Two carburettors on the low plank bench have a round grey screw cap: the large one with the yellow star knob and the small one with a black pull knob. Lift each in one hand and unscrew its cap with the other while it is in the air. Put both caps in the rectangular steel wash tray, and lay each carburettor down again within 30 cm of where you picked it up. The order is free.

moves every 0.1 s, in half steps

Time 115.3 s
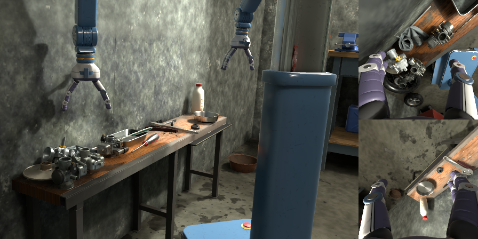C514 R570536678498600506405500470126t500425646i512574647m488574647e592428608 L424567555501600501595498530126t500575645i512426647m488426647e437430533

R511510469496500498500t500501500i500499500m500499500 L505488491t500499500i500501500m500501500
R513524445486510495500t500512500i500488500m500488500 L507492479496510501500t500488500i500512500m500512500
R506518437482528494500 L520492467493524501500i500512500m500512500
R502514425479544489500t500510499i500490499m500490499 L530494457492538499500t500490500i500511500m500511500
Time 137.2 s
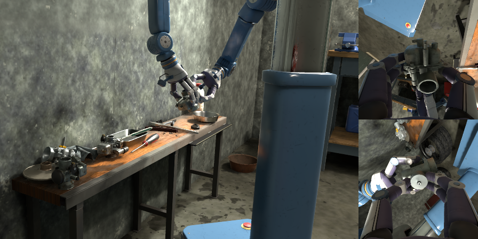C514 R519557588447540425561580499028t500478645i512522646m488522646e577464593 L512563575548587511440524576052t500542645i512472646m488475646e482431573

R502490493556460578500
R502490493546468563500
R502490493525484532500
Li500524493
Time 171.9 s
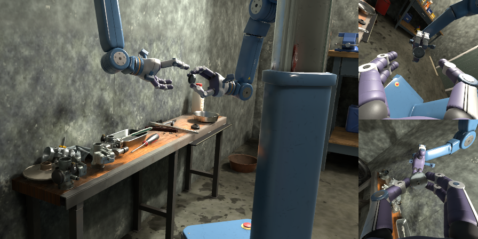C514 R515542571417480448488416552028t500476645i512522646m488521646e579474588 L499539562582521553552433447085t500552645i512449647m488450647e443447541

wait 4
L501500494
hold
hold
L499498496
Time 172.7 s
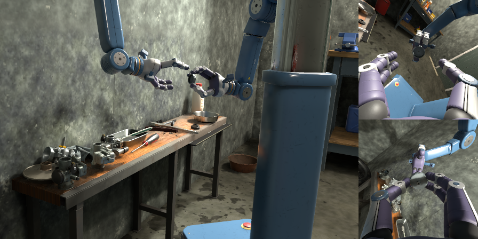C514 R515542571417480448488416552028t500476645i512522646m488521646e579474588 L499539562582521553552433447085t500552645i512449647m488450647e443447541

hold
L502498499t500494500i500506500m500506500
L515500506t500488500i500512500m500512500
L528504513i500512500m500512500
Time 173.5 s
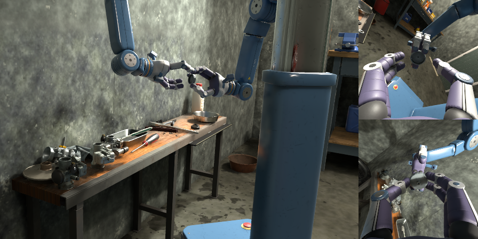C514 R515542572417480448488416552028t500476645i512522646m488521646e579474588 L508540567582521553552433446057t500539645i512464647m488464647e450449549

L523504510t500495500i500503500m500503500
L518502506i500503500m500503500
L510500503t500490498i500508498m500509498
L504500499t500496499i500503499m500503499
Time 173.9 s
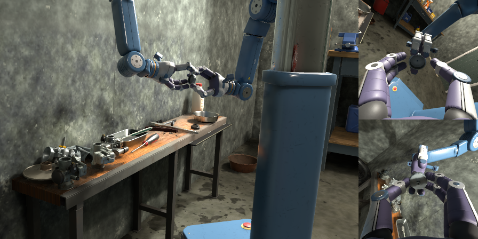C514 R515542572417480448488416552028t500476645i512521646m488521646e579474588 L511541569582521553552433446046t500533645i512469646m488469646e454451553

Lt500501500i500498500m500498500
L500500497t500504501i500496501
Lm500497501
hold
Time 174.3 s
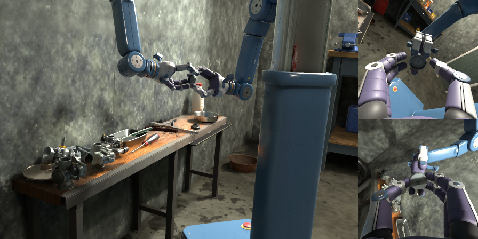C514 R515542571417480448488416552028t500476645i512521646m488521646e579474588 L511541569582521553552433447048t500533645i512468647m488468646e455451553

Lt500496500i500505500m500505500
Lm500505500
Lt500496500i500505500m500505500
Lt500496500i500505500m500505500
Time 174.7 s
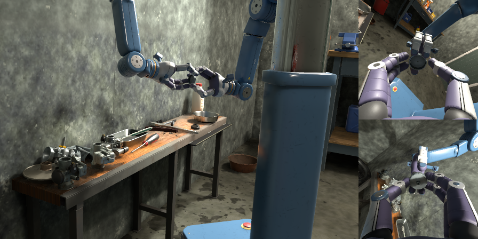C514 R515542571417480448488416552028t500476645i512521646m488521646e579474588 L511541569582521553552433447039t500529645i512473647m488473647e455451553

Lt500496500i500505500m500505500
Lt500496500i500505500m500505500
Lt500496500i500505500m500505500
Lt500501500i500505500m500500499
Lt500496499i500503499m500504499
Lt500485495i500511496m500512496
Lt500479493i500514495m500516496
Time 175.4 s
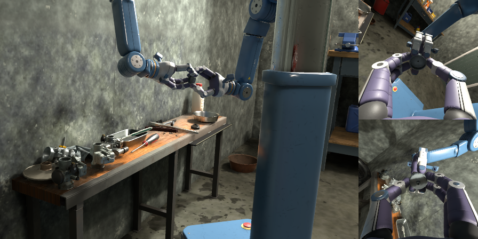C514 R515542571417480448488416552028t500476645i512521646m488520646e579474588 L511541569582521553552433447029t500524645i512479646m488478646e455451553

Lt500481493m500515495
Lt500481493i500514495m500515495
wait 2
Rt500514496i500488496m500490497
Rt500499500i500499500m500499500
Rt500498500i500502500m500502500
Rt500496500i500504500m500504500
Rt500491500i500511500m500512500
Rt500489499i500513500m500514500
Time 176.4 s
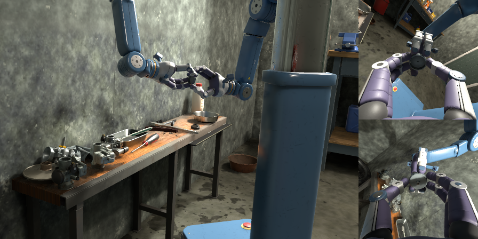C514 R515542572417480448488416552039t500470646i512526646m488526646e579474588 L511541569582521553552433447028t500524645i512479646m488478646e455451553

Rt500494499i500509500m500509500
Rt500498500i500504500
hold
hold
R510498500 L495498494
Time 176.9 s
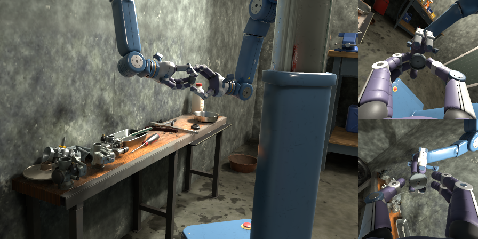C514 R515542571417480448488416552053t500464646i512535646m488534646e579474588 L511541569582521553552433446028t500524645i512479646m488478646e455451553

R526502510 L486496488500498500500
R539504521 L475496497494490499500
R548506526498498497500 L470500513488478497500
R541504524487494490500 L467508533479464493500
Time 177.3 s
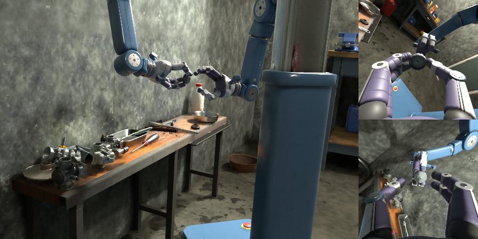C514 R522544577417481448486417553053t500464646i512535646m488534646e584476590 L506541571576523560556430456028t500524645i512479646m488478646e452450550

R528500519474490480500 L466516547474454492500
R511494511461486469500 L462522555471446492500t500480493i500515495m500517495
R503492510456486463500 L457526556469444493500t500477491i500517494m500519494
R499492508454484460500 L455530553468444492500t500475489i500519493m500521493
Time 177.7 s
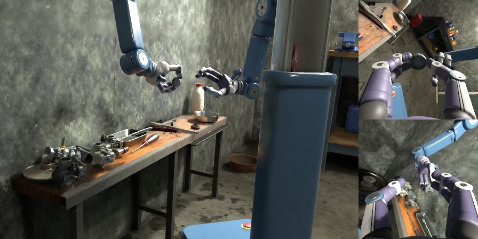C514 R525544580418484445463440571053t500464646i512535646m488534646e586475592 L497547583551534579561421495028t500523645i512479646m488478646e455449553

R498492507454484460500 L455532550468444495500t500474488i500520492m500522492
R498490507454486460500 L454532548468444495500
R498490507455486459500 L456532547468444495500t500475489
R499490508454488457500 L456530544468444495500
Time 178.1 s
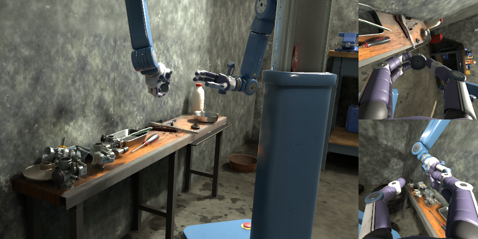C514 R524544582421489440443480580053t500464646i512535646m488534646e585472593 L486554594521552583551422536028t500523644i512479646m488477646e462447561

R499490508453488456500 L453528544469442496500
R501490507456488456500 L453522544472442497500
R501490507456490456500 L453516544475440497500
R501490507456492456500 L454510541479438496500
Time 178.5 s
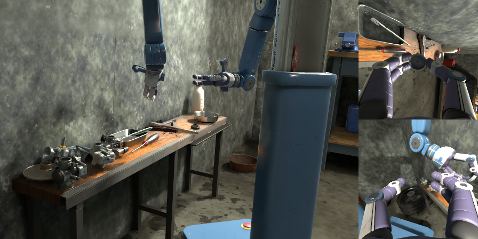C514 R524543585423494437438525574053t500464646i512535646m488534646e585470595 L475559603489567574526430567028t500523644i512479646m488477646e475441569

R501492507457492455500 L454504538484438495500
R499490508456492453500 L459500535488436494500
R499490508456494453500 L462498532491436492500
R501490507458494452500 L468496530495436491500
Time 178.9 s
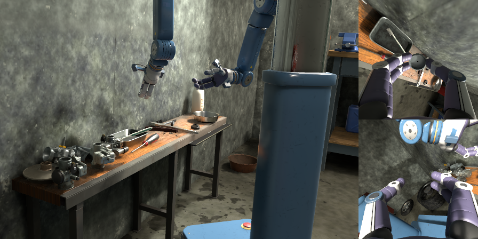C514 R523542588425499434449565556053t500464646i512535646m488534646e584467596 L465560610464573558490435576028t500523644i512479646m488477646e487436574

R501490507458496452500 L474496528499436488500
R501490507458496452500 L480498523502436486500
R501490507459498454500 L485500517505438484500
R499490508459498451500 L488504514507438479500t500480493i500516495m500518494
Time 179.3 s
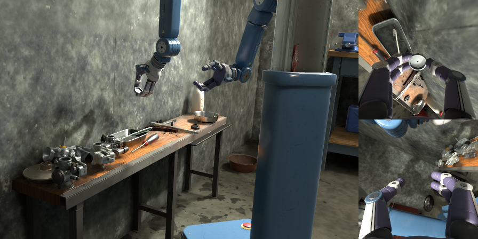C514 R523541590427504431476592531053t500464646i512535646m488534646e584465597 L461561615450577539451438561028t500523644i512479646m488477646e494435576

R501490507459500451500 L490506510508440478500t500483494i500514496m500516495
R502488509459500451500 L491506507510442477500t500481493i500515495m500517494
R502488509459502451500 L491508505512442476500t500478491i500517494m500519493
R502488509461502449500 L491508502513444475500t500481493i500515495m500517495
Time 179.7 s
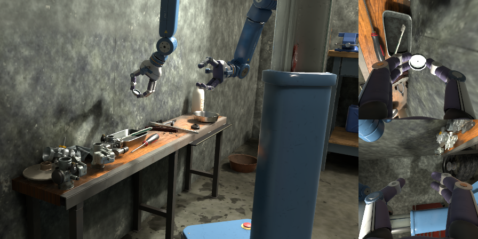C514 R523540593430509429511599502053t500464646i512535646m488534646e584462598 L459563618451584524421446528028t500523645i512479646m488478646e494436576

R501490507461504449500 L492508499515444473500t500478492i500517494m500519494
R500488510461506449500 L489506499516444475500t500475490i500520493m500521493
R502488509463506450500 L486504495516446475500t500474489i500521492m500522492
R502488509462506448500 L487502493519446475500
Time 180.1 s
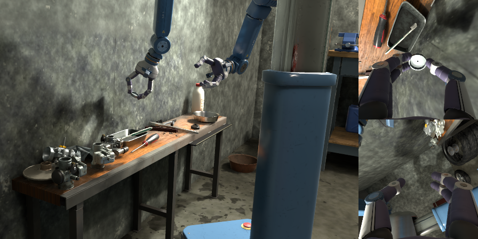C514 R523540596431514429541588478053t500464646i512535646m488534646e583460599 L457565620458590516409459494028t500523645i512479646m488478646e491437575

R502488509462508448500 L485498494520444474500t500480492i500516494m500518494
R502488509463510450500 L484496492519444475500
R502488509462510448500 L482492494520444477500t500481493i500515495m500517494
R502488509463510450500 L482490494521446478500t500479492i500516494m500518494
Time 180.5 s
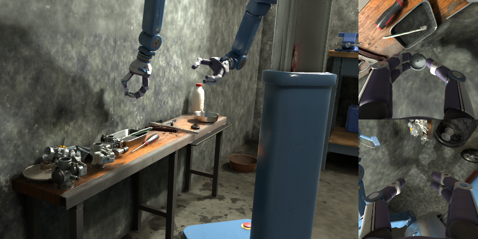C514 R523539600434521428570553451053t500464646i512535646m488534646e583457600 L453566622471595514416482448028t500523645i512479646m488477646e484438573

R503488508462512448500 L479488499523444477500t500482493i500514495m500516494
R504488505469512453500 L479486496521450481500t500479492i500516494m500518494
R504490502472512458500 L482486496519456485500t500482493i500514495m500516494
R502490499481508472500 L489486496513470490500m500516495
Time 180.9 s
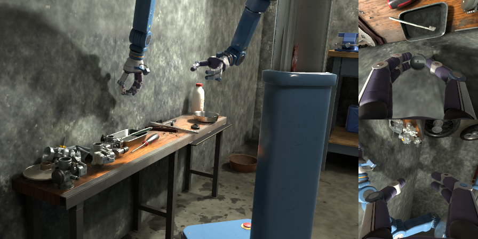C514 R523538603436526428576517438053t500464646i512535646m488534646e583454601 L449564624479596519438502422028t500523645i512479646m488478646e478436571

R504492495489504486500 L494490492506484495500
R504494492495502494500 L500492490503492500500
hold
hold
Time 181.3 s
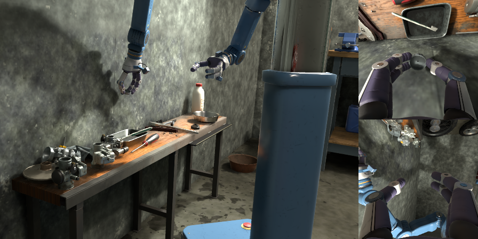C514 R523537603436527428576512436053t500464646i512535646m488534646e583453601 L448563624480596520442504419028t500524645i512479646m488478646e477436571

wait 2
L504496489
R503502490e510556487 L503504490501500502500e504544499
R503516490e510570487 L503516490e504556499
R502532493e510586487 L501532489e506572498
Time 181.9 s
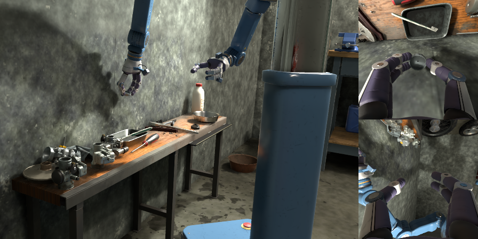C514 R523540603436527428576512436053t500464646i512535646m488534646e583456601 L448566624480596520442505419028t500524645i512479646m488478646e477438571

R501542494e511598484 L503544490e507582499
R501546494e512604483 L503548490e507588499
R502540493e511598484 L503542490e507582499
R504536492e511590484 L504538489e506578498
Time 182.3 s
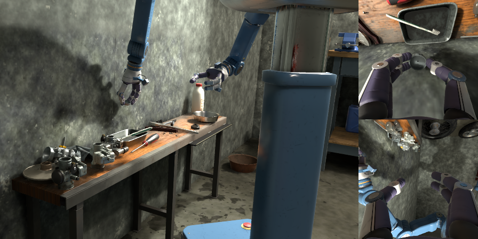C514 R523549603436527428576512437053t500464646i512535646m488534646e583467600 L448575624480596520442505419028t500524645i512479646m488478646e477449571

R503534490e509586485 L504536489e507574499
R501532492e507586487 L503534490e506574498
R501532492e509584485 L503534490e506574498
R502530493e510582487 L503532490e506570498
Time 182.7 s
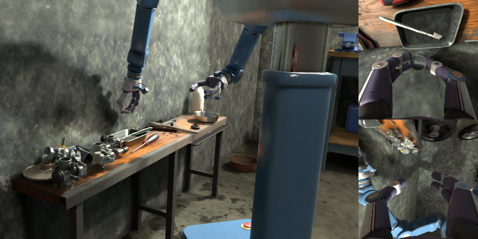C514 R523559603436527428576512436053t500464646i512535646m488534646e583476600 L448585624480596520442505419028t500524645i512479646m488478646e477458571

R502530493e509582488 L504532489e506572498
R502524493e507572492 L503526490e504564499
R501512492e505556494 L503512490e504550499
R503500490
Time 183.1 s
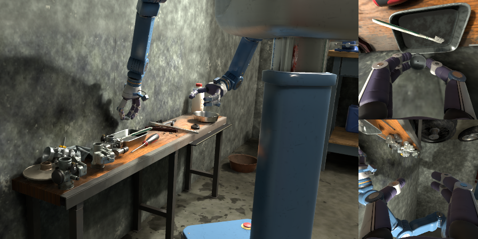C514 R523565603436527428576512436053t500464646i512535646m488534646e583482601 L448591624480596520441505419028t500524645i512479646m488478646e477464571

hold
hold
hold
L503500490
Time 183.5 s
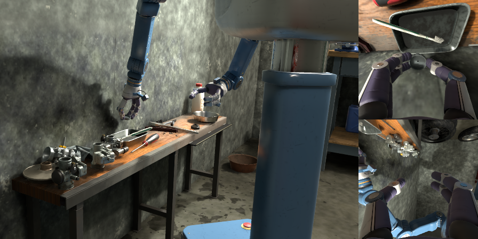C514 R523565603436527428576512436053t500464646i512535646m488534646e583481601 L448591624480596520442505419028t500524645i512479646m488478646e477464571

L504516495502502503500
L506536498504506502500
L506550498507506502500
L505552496507504502500
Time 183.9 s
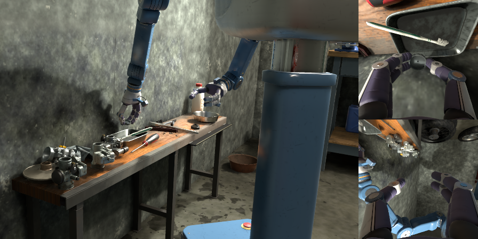C514 R523565603436527428576512436053t500464646i512535646m488534646e583481601 L448598626480595523439506421028t500524645i512479646m488478646e478472570

L505552494t500481493i500515495m500517494
L504544492t500482493i500514495m500516494
L505532491m500516495
L506522488
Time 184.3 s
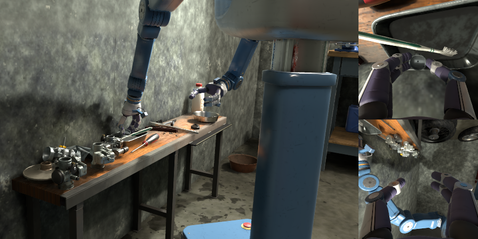C514 R523565603436527428576512436053t500464646i512535646m488534646e583481601 L448608626480595525438507422028t500524645i512479646m488478646e479485567

L506510488
L503506488
L503498490501500504500
hold
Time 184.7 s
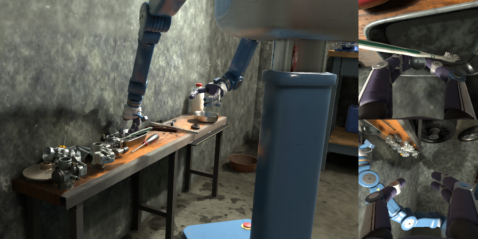C514 R523565603436527428576512436053t500464646i512535646m488534646e583481601 L449612626480595525438507422028t500524645i512479646m488478646e480489566

hold
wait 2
Lt500486496i500511497m500512497
Lt500495499i500504499m500504499
Lt500501500i500499500m500499500
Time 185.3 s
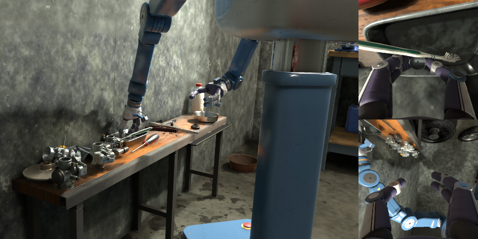C514 R523565603436527428576512436053t500464646i512535646m488534646e583481601 L449612626479595525438507422029t500524645i512479646m488477647e480489566

Lt500503500i500497500m500497500
Li500497500m500497500
hold
Li500498500m500498500
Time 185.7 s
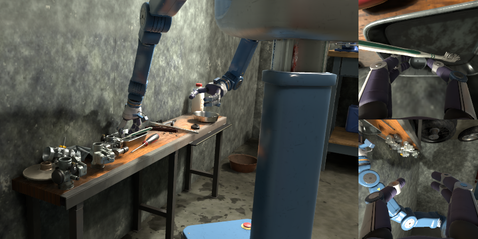C514 R523565603436527428576512436053t500464646i512535646m488534646e583481601 L449612626479595525438507422035t500527645i512476647m488474647e480489566

Li500497500
L504490489t500501500
L503480490500500500500
L501470492
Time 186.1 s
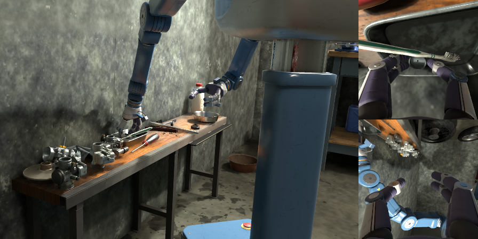C514 R523565603436527428576512436053t500464646i512535646m488534646e583481601 L449611626480595525438507422038t500528645i512473647m488473647e480488566

L501458492
L504450489
L504436489
L504430489
